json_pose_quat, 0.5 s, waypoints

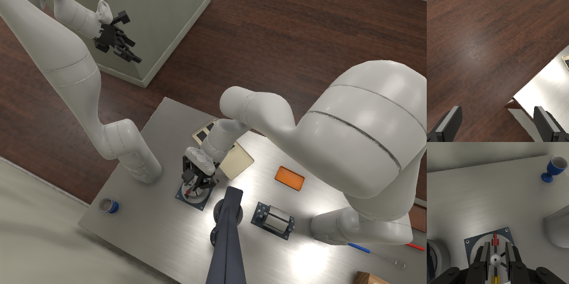R 42 136 970, -49 30 -82, 40 91 9, 20. L 412 489 1067, 37 -44 -82, -74 -67 2, 85. Camera -102 19 1644, 40 13 -91, 31 -95 0
{"right": {"position": [0.042, 0.136, 0.970], "rotation": [0.281, -0.185, -0.936, -0.104], "gripper": 0.020}, "left": {"position": [0.412, 0.489, 1.067], "rotation": [0.131, 0.872, -0.385, 0.271], "gripper": 0.085}}

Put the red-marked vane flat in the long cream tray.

{"right": {"position": [0.017, 0.149, 0.964], "rotation": [0.294, -0.192, -0.934, -0.061]}}
